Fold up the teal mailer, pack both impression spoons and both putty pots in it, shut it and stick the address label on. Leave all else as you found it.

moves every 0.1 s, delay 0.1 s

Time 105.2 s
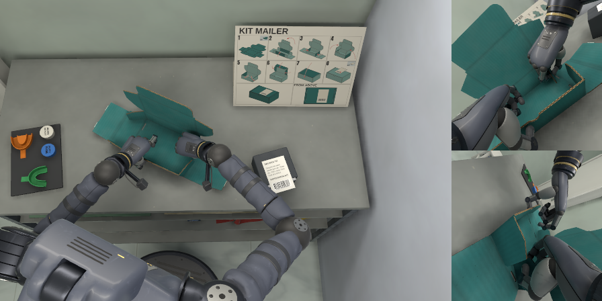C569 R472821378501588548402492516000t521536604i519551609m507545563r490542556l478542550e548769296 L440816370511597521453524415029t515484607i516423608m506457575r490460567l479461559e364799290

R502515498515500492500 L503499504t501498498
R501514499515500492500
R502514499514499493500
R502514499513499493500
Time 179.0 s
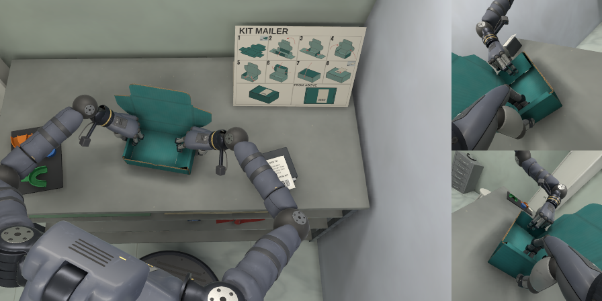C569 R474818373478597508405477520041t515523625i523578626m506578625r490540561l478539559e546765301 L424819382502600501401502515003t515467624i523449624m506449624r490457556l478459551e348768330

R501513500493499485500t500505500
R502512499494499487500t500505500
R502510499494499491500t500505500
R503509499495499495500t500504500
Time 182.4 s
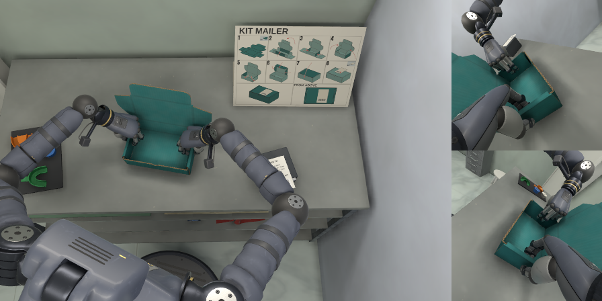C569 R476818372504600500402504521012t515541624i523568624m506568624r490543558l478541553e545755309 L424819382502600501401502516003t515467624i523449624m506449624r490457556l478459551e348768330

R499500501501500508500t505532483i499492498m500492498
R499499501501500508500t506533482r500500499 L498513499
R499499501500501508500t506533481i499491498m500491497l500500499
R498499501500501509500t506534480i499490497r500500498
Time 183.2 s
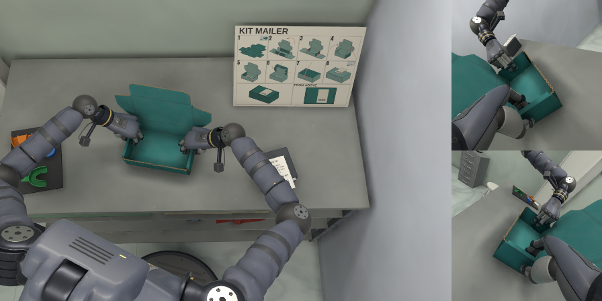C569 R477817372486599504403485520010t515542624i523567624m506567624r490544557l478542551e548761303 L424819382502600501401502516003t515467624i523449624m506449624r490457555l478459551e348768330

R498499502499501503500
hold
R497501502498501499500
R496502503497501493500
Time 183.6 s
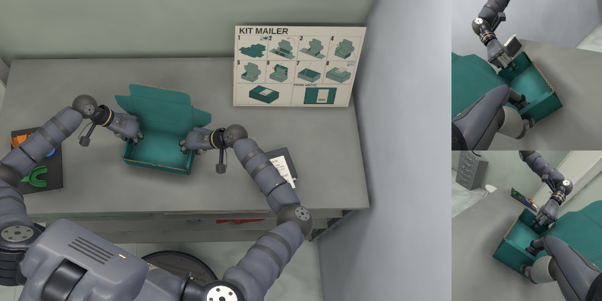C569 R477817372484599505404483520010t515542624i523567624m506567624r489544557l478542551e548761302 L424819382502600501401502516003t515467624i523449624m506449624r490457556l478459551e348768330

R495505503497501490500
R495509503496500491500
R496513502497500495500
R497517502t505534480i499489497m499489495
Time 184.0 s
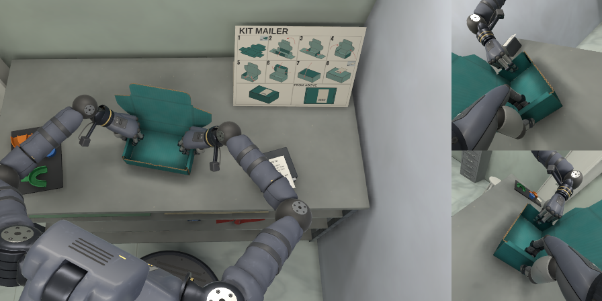C569 R476818372496600503402495521010t515542624i523567624m507567624r490543555l478542551e546757306 L424819382502600501401502516003t515467624i523449624m506449624r490457556l478459551e348768330

R498518501
R499518501497501500500
hold
hold
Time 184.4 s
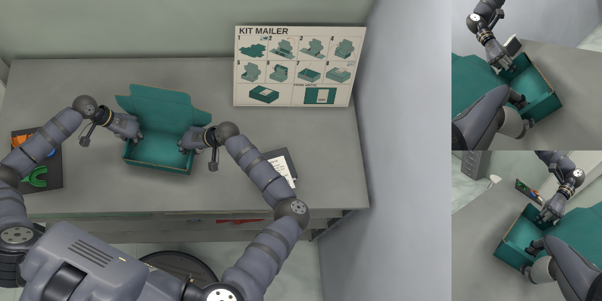C569 R476818372496600504402495521010t516541624i523566623m506566623r490543555l478542551e546757306 L424819382502600501401502515003t515467624i523449624m506448624r490457556l478459551e348768330

hold
R498510500
R498504500496501498500
R499501500496501497500
R499500500497501497500
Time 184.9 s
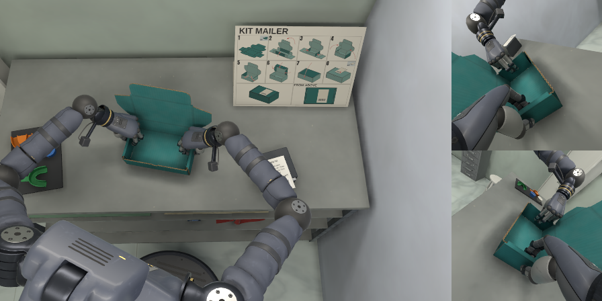C569 R476818372497600503402497522010t515542624i523566624m506567623r490543555l478542551e546757306 L424819382502600501401502516003t515467624i523449624m506449624r490457555l478459551e348768330

R501499500 L499513499
R502499500
R504499501t506535480i499487496m499487495
R505499501
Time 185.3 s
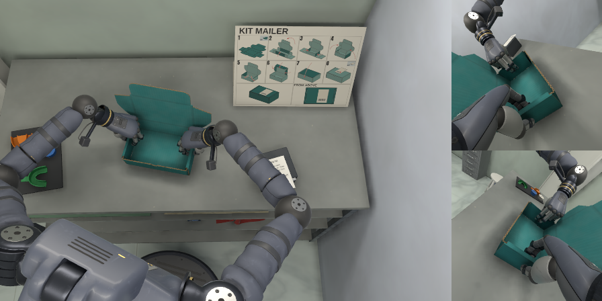C569 R476817372500600501402500522009t515543623i523566624m506567623r490543556l478542551e547756307 L424819382502600501401502516003t515467624i523449624m506448624r490457555l478459551e348768330

hold
hold
hold
Rt500498498i500499500m500499500l501500500
Rt500487499
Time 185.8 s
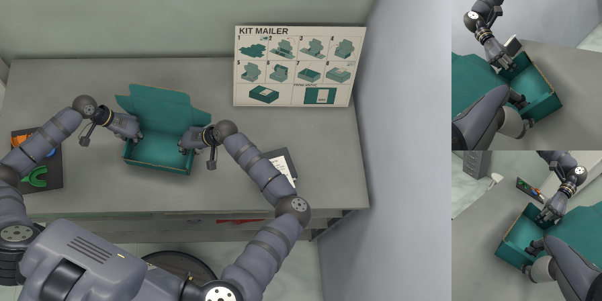C569 R477817371500600501402500522008t515544623i523566624m505567623r490544556l478542551e547755307 L424819382502600501401502516003t515467624i523449624m506448624r490457555l478459551e348768330

Rt501488499i500499500m500499500
Rt499483500
Rt499493501m500497499
R502501502500500500500t499499501 L498513499
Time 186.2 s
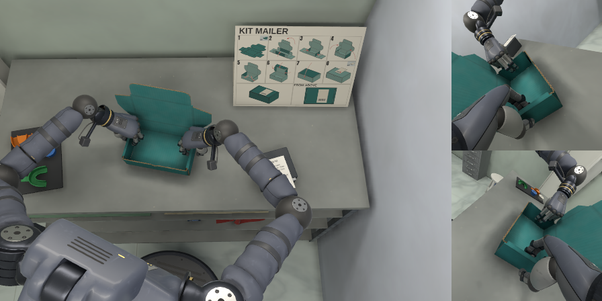C569 R477817371500600500403500522024t515530622i524569625m505570624r490543556l478542551e547755306 L424819382502600501401502516003t515467624i523449624m506448624r490457555l478459551e348768330

Rt499504501
hold
hold
hold
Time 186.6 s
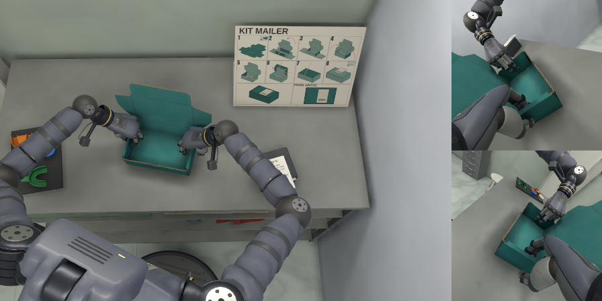C569 R477817371500600500402500522024t514530623i524569625m506570624r490543556l478542551e547755306 L424819382502600501401502516003t515467624i523449624m506448624r490457555l478459551e348768330

R499501502500500502500i500498499m500498499
R496501502500500503500i500499500m500499500
R493502503501501503500t500499500i500501500m500501500
R491503503501501503500t500497500i500503500m500503500
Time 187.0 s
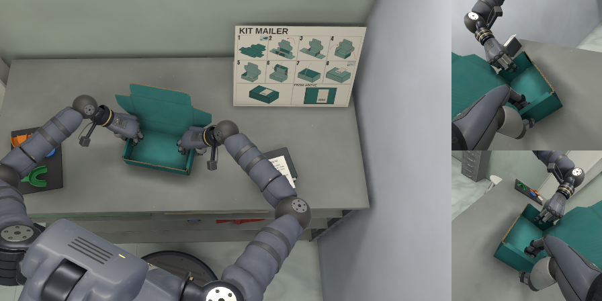C569 R476817371497600501403497522024t514531624i524569625m506569624r490543556l478542551e547756306 L424819382502600501401502516003t515467624i523449624m506448624r490457556l478459551e348768330

R492503503500500503500t500496500i500504500m500504500
R494502503500500502500t500496500i500504500m500504500
R496502503t500498500i500503500m500503500
hold
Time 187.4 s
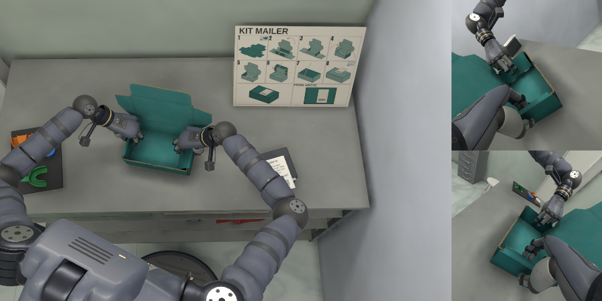C569 R473817372494600502403493523034t513525624i524573624m506574624r490543556l478542551e545758306 L424819382502600501401502516003t515467624i523449624m506448624r490457556l478459551e348768330

R499503502
Ri500501501m500501501
Rt501502500
hold
Rt502499500i500497500m501497500r500497510l500497508
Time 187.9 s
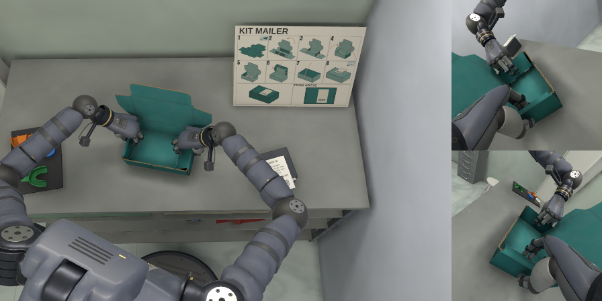C569 R472817372494600502403493523037t513523624i524576625m506576625r490543556l478542551e545758306 L424819382502600501401502516003t515467624i523449624m506448624r490457556l478459551e348768330

Ri500495500m501496500
R501502501499500498500t502507499i500497500m500498500
R502502501t503524494i499492498m500493498r500500499l501500500
R503501501499500498500t503528492i499490498m500491497r500500497l501501497e502494502
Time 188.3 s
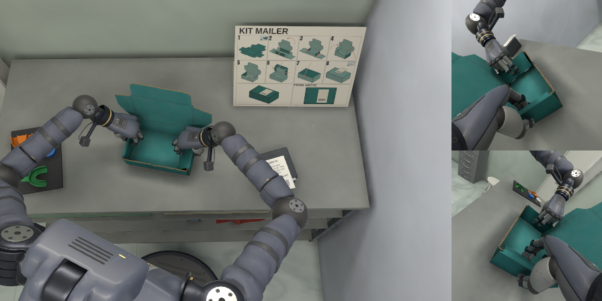C569 R473817372495600501403495523034t515524624i524572625m506573625r490540565l478539559e545758306 L424819382502600501401502516003t515467624i523449624m506448624r490457556l478459551e348768330

R504501501t502527491i499488497m500489497r500500497
R502501501t502526491i499490498m499491498r500500497l500500498
R501500501500500501500t502525490i499491498m499493498r500501497l500500498
R501499501500500502500t503526489i499492498m500494498l500501498
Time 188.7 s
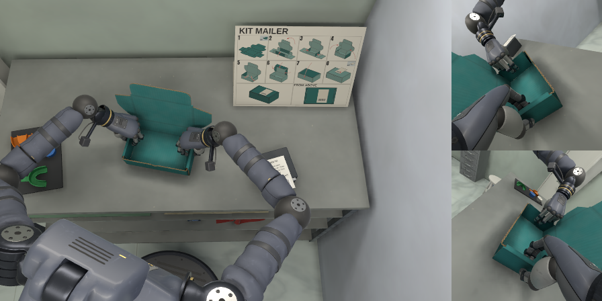C569 R475818371497600501403497523012t515535623i523562623m506562622r490542561l479540556e546756307 L424819382502600501401502516003t515467624i523449624m506448624r490457555l478459551e348768330

R501499501500500504500t503526489i499492498m500493498r500500498l501501498
R502499501500501505500t503527488i499490497m500492498r500500498l500501498
R502499501501501505500t503528487i499489496m500490497
R502500502501500505500t503529486i499487496m500488496
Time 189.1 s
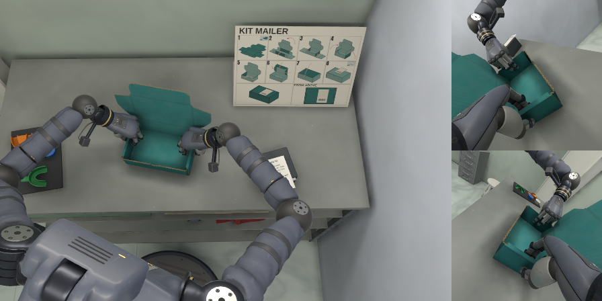C569 R475817371492600503403492523009t515538623i523561624m506562623r490543558l478541553e548757305 L424819382502600501401502516003t515467624i523449624m506448624r490457555l478459551e348768330

R502500502500500505500t503530485i498486495m499487495r500500499l500500499
R502501501500501505500t503531484i498486495m499487494r500500498
R502501501500501505500t503533483i498485494m499486493 L499513499
R502501501500500505500
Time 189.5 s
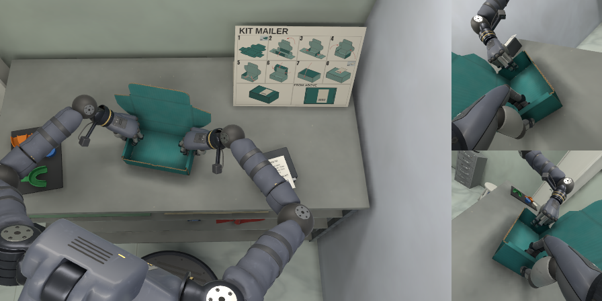C569 R475817371485599504404485522007t515539623i523560624m506561624r490544558l478541552e549759303 L424819382502600501401502516003t515466624i523449624m506448624r490457555l478459551e348768330

R502501502500500504500t504534482i498485494m499486493
R501500502
R500500502499501501500
hold
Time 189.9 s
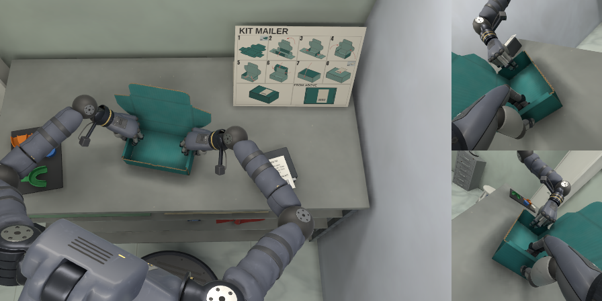C569 R476817371482598505404481522004t515540623i524558624m507559623r490544558l478541552e549761301 L424819382502600501401502516003t515467624i523449624m506448624r490457555l478459551e348768330

hold
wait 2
R498503503498500495500
R497504504496500490500
R496505504496500487500
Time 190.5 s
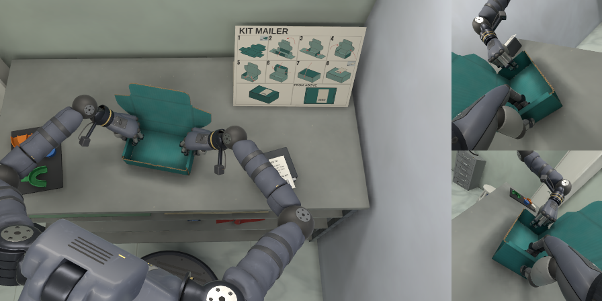C569 R476817371485599504404485522004t515540623i524558624m507559623r490543557l478541552e549760302 L424819382502600501401502516003t515467624i523449624m506448624r490457555l478459551e348768330

R495506503496500487500
R496507503497500490500
R497510503498500494500t503534481i497488496m499489496l500501499
R498513502499500496500
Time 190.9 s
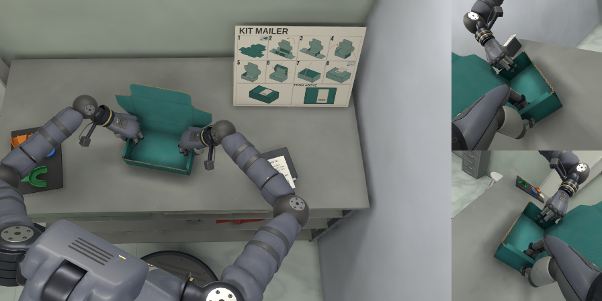C569 R476818372502600500403502523003t515539623i524557623m506558622r490543556l478541552e545755308 L424819382502600501401502516003t515467624i523449624m506448624r490457556l478459551e348768330

R499515502499500496500t506534481i497487495m499488495
R499516502
hold
hold
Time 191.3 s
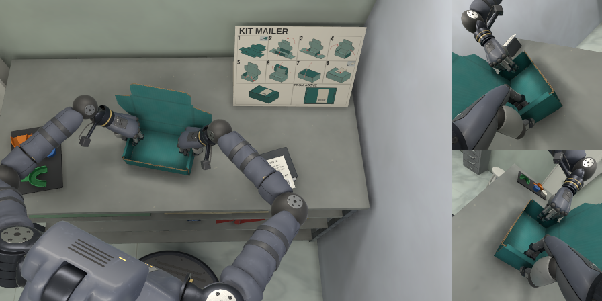C569 R475818372506600500403506523003t515538623i522556623m506557621r490543556l478542551e544755309 L424819382502600501401502516003t515467624i523449624m506448624r490457556l478459551e348768331

R501516502499499501500t504529486i499491496m499492497r500500499l501500500
R502516502499499503500t503524489i499493497m499494498
R502516502499500505500t503521491i500495498m499496499
R502517502500500506500t503519493i500496499m500497500e502509494
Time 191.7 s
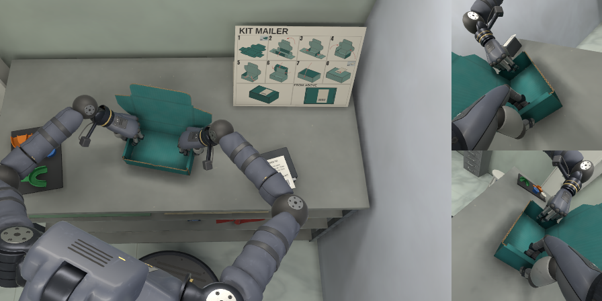C569 R475818372503600501402502522004t515538623i522556623m506557621r490543556l478542551e544755308 L424819382502600501401502516003t515466624i523449624m506448624r490457556l478459551e348768331

R502517502500500505500t502517494i500497500m500498501e501508495
Rt502516495i499498500
R502517502498501502500t502516495m500499500
R502517502498501503500t502515495i500499499
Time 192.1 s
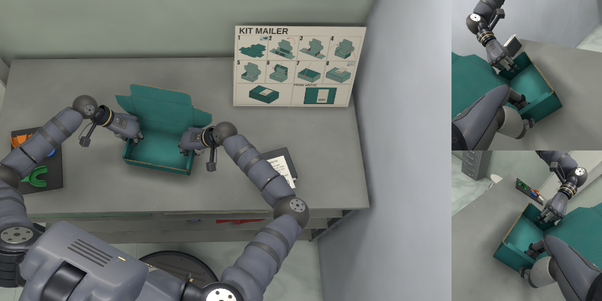C569 R475818372497600503402497521005t515536624i523556624m506557623r490544555l478542551e546756307 L424819382502600501401502516003t515466624i523449624m506448624r490457556l478459551e348768330

hold
Rm500501500
Rt501515495i500499500
hold
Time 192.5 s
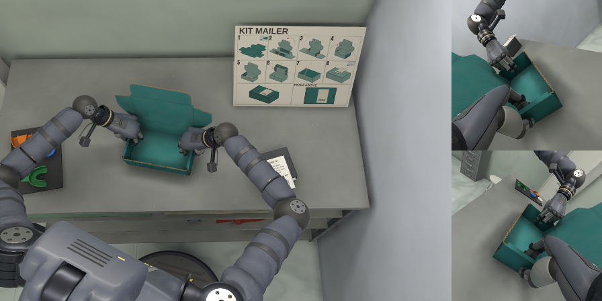C569 R475818372496600504402495521007t515536624i523556623m506558623r490544555l478542551e546757306 L424819382502600502401502516003t515466624i523449624m506448624r490457556l478459551e348768330

R503517501t502519493i499497499m500498499r500499501
R502517501t503530486i498491496m500492496l501499501
R502518501497501500500t505537480i498487494m499488494 L498513500
R502519501t505537480
R502520501496501500500r500499500l500501500
